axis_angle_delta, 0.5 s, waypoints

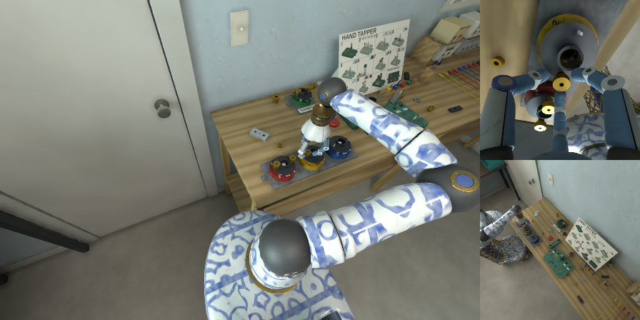R 337 -278 81, -4 1 -100, -99 15 4, 36, tips 0 -26 146, 22 13 146, -22 13 147. Base. Head -22 55. Camera 8 124 676, 53 -21 -82, -37 -93 0

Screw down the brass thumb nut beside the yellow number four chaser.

position: 0.0 0.1 0.1; rotation: -0.37 -0.93 0.00 3.0; thumb: 0.0 -0.1 0.0; index: 0.0 -0.1 0.0; middle: 0.0 -0.1 0.0
base: 0.0 0.0 0.0
head: 0.2 0.0
